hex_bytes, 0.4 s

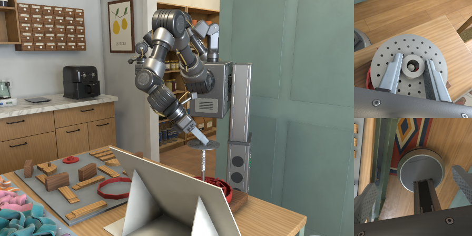R -202 208 1783, 0 100 0, 28 0 96, 110. L 92 313 1029, 69 71 9, 13 0 -99, 32. Base. Camera 563, 0 22 97, 100 0 0

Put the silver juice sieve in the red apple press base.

80080080080080080000067F807992800800800FF6800800800
